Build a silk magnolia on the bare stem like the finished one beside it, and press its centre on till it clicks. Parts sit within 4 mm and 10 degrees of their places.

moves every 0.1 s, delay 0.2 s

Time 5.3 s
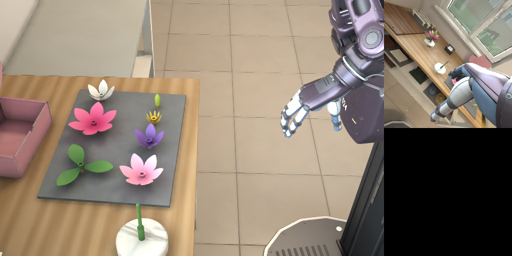C543 R559664426500600500401500486080t513490603i518589604m503590605r489590602l476588586e575600494

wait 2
Ri501500500r500491501l500498501
Rm501500500r500464495l502480506
Ri502500500m502500500r502446473l505455497
Rr502455456l506448474
Rl504465460
Rr501496480
Rl500499487
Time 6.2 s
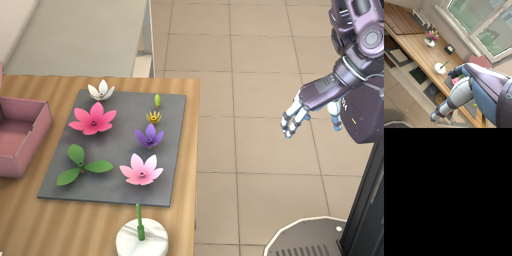C543 R559664426500600500401500486080t513490603i520589604m505590605r491533564l482532566e575600494

Rr500500498l501500498
R501501499499500499500r500501496l500501497
R503502498497502495500r500501497l500501497
R507505496493505489500e493502504
R512508494487510480500r500500499e489503508
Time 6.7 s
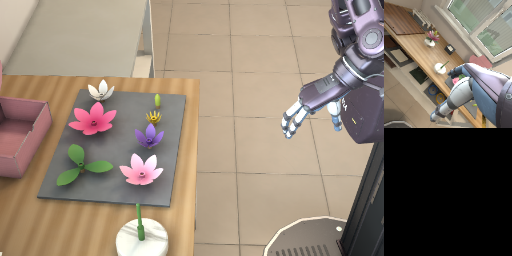C543 R560664425502600498401502487080t513489603i520589604m505590605r492534556l482533551e574600494

R518509490481515472500e484504512
R523505486477521463500e477506515
R525498482474528455500e472509517
R522489478472536447500e469513521
R514477476472543440500e466517524
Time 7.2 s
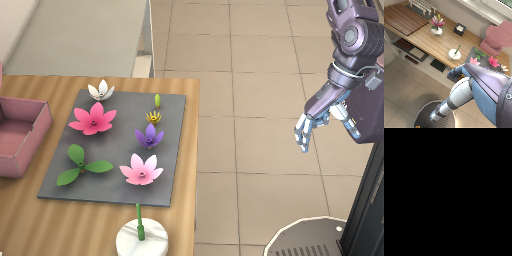C543 R570666419543582462413548506080t513489603i520589604m505590605r492534556l482533550e566602500

R500466474473550432500e464521527
R480458476475555425500e462525529
R456458481478560419500e463529531
R433465490482563414500
R413481503486564411500
